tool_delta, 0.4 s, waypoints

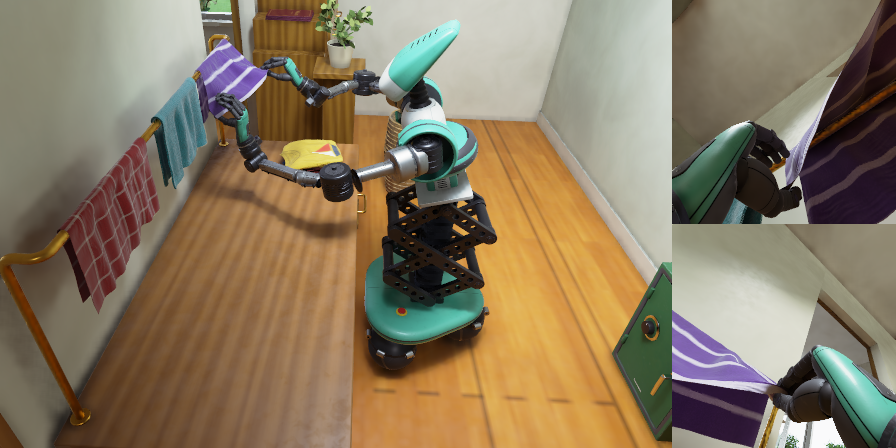R -242 572 1713, -100 2 7, -2 -100 0, 0, tips 16 41 124, 21 52 126, 4 48 126, -13 47 122, -28 49 109. L -361 597 1447, -85 -52 7, -52 86 2, 40, tips 15 -18 124, 21 -73 125, 4 -74 125, -12 -74 122, -28 -77 109. Base. Camera 1737, 1 59 81, 100 -2 0

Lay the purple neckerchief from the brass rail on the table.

R500499499499500500500t503529486i498482492m500491495r500500500l500501500 L500507500500500500488t500494500i500506500m500507500r500509500l500508500 B501500500
